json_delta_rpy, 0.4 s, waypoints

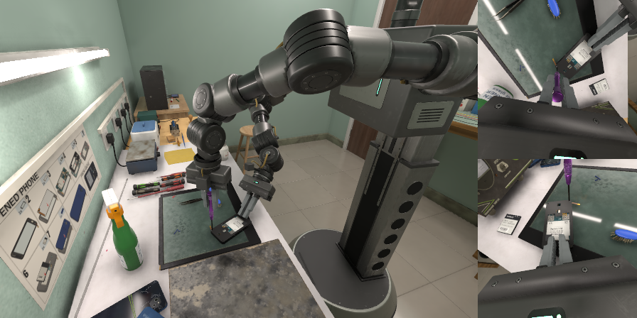R 536 125 30, 57 54 -63, 69 -73 0, 8. L 638 162 117, 1 0 -100, -89 46 -1, 15. Camera 636 651 521, -14 -87 -48, -99 16 0

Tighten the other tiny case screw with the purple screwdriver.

{"right": {"position": {"x": 1.0, "y": -0.5, "z": -3.1}, "rotation": {"roll": -0.3, "pitch": 0.3, "yaw": 0.0}, "grip": 0.08}, "left": {"position": {"x": 1.5, "y": -1.1, "z": 2.9}, "rotation": {"roll": 0.0, "pitch": 0.1, "yaw": 7.4}, "grip": 0.00}}
